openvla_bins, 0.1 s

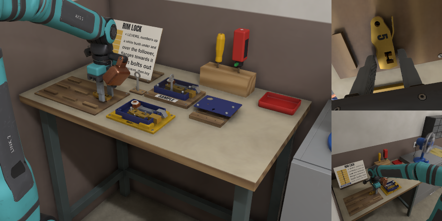R -202 -52 1276, 0 88 48, 55 -40 73, 33. Camera 582, 0 -88 -47

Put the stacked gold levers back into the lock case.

128 128 128 128 128 128 38
